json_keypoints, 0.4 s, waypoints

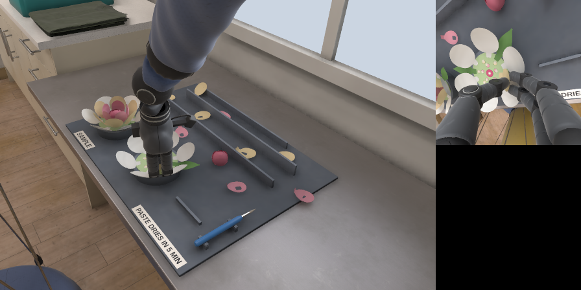R 364 -440 80, 20 21 -96, -66 -69 -29, 0, tips 0 -10 176, 15 10 178, -15 9 178. Base. Camera -132 -900 634, 69 41 -60, 53 -85 3
{"arm": {"points": [339.3, -465.4, 194.5, 370.3, -433.4, 82.7, 357.1, -447.2, 76.8], "thumb": [0.0, -9.6, 176.4], "index": [15.2, 9.9, 178.4], "middle": [-15.2, 9.2, 178.0]}, "base": [0.0, 0.0, 0.000]}

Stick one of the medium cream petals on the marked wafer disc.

{"arm": {"points": [339.2, -465.4, 194.6, 371.5, -432.1, 83.3, 355.8, -448.5, 76.3], "thumb": [0.0, -14.1, 176.7], "index": [15.2, 14.3, 178.6], "middle": [-15.2, 13.6, 178.3]}, "base": [-0.1, 0.0, 0.000]}
